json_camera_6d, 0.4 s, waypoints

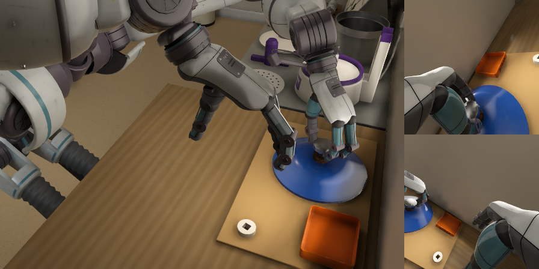R 57 12 625, 1 77 64, 93 23 -29, 119, tips 21 -14 152, 30 130 154, 6 130 155. L 275 24 896, 1 77 64, -48 -55 68, 38, tips 23 -29 153, 30 -87 154, 5 -88 154. Base. Camera 676, -1 -77 -64
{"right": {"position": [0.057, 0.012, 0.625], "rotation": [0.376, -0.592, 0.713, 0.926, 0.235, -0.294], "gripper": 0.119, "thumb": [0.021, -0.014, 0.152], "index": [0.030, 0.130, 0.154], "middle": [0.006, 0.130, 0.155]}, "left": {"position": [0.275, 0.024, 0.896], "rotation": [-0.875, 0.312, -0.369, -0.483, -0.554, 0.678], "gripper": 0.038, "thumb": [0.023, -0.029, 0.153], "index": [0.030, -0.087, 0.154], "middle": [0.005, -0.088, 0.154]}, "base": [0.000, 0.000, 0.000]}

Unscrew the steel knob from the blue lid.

{"right": {"position": [0.058, 0.012, 0.625], "rotation": [0.376, -0.592, 0.713, 0.926, 0.235, -0.294], "gripper": 0.119, "thumb": [0.021, -0.014, 0.152], "index": [0.030, 0.130, 0.154], "middle": [0.006, 0.130, 0.155]}, "left": {"position": [0.276, 0.024, 0.896], "rotation": [-0.540, 0.539, -0.646, -0.842, -0.343, 0.417], "gripper": 0.024, "thumb": [0.024, -0.053, 0.146], "index": [0.029, -0.072, 0.151], "middle": [0.007, -0.078, 0.151]}, "base": [0.000, 0.000, 0.000]}
